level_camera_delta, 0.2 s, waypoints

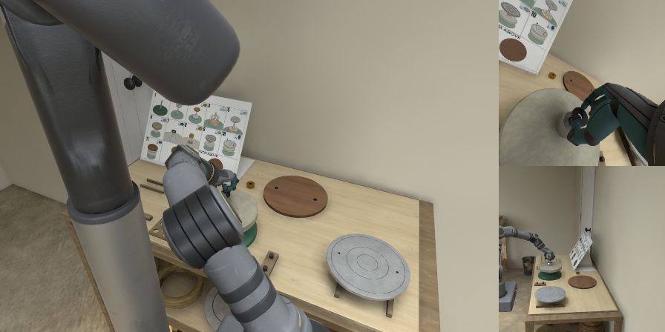R -59 555 696, 2 99 16, 80 -11 58, 14, tips 14 20 91, 14 56 92, 5 37 56. Base. Camera 701, 1 55 84, 100 -2 0

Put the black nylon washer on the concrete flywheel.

R500510500500500501486t499502499i501495498m500500500 B500499500
